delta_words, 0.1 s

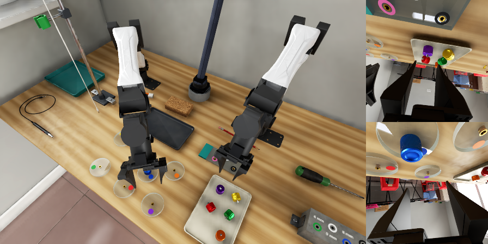R -109 575 239, 12 72 -68, 98 0 18, 75. L 135 568 263, -38 75 -55, 82 0 -58, 42. Camera 634, 0 77 64, 100 1 0

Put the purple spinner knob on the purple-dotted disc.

R right 1 down 7 near 4 L right 0 tipaway 0
